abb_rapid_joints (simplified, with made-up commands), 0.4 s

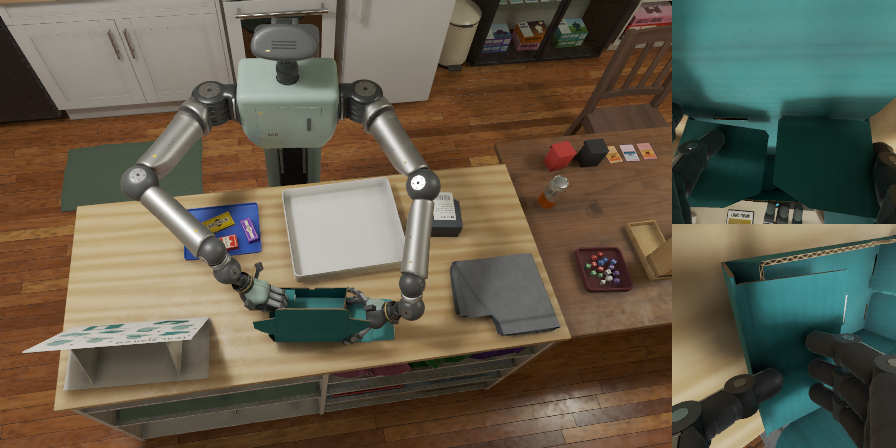R joints 93 36 -102 89 -47 11 63, 636 -60 85, 20 52 -83, 3 84 53, 18, tips 0 -10 134, 23 25 145, 0 26 146, -23 26 146. L joints 91 29 -126 52 -29 63 -49, 659 170 32, -12 -72 -68, 98 -18 2, 110, tips 0 74 145, 23 -80 144, 0 -54 150, -23 -91 136. Torso joints 684. Base. Camera 1189 30 1584, -49 7 -87, 6 100 4
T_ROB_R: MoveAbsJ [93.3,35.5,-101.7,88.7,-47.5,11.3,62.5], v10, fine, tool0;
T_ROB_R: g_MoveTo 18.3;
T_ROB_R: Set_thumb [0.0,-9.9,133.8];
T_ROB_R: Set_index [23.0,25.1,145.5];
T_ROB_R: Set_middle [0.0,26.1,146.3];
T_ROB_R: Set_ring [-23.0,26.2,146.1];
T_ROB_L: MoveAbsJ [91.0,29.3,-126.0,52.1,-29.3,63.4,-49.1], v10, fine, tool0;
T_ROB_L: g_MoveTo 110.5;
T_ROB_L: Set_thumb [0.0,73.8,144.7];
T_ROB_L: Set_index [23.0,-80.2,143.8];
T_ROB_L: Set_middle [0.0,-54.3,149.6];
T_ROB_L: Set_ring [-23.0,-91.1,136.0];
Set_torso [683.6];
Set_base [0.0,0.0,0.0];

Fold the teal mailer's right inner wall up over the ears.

T_ROB_R: MoveAbsJ [91.8,37.3,-101.0,88.6,-45.0,13.2,61.0], v20, fine, tool0;
T_ROB_R: g_MoveTo 69.6;
T_ROB_R: Set_thumb [0.0,-62.7,144.3];
T_ROB_R: Set_index [23.0,25.1,146.5];
T_ROB_R: Set_middle [0.0,26.0,146.3];
T_ROB_R: Set_ring [-23.0,26.0,146.1];
T_ROB_L: MoveAbsJ [91.2,29.3,-126.0,52.2,-29.4,63.4,-49.1], v10, fine, tool0;
T_ROB_L: g_MoveTo 95.4;
T_ROB_L: Set_thumb [0.0,56.5,149.5];
T_ROB_L: Set_index [23.0,-49.6,152.1];
T_ROB_L: Set_middle [0.0,-54.6,149.6];
T_ROB_L: Set_ring [-23.0,-87.6,138.2];
Set_torso [681.8];
Set_base [-0.1,0.4,0.0];
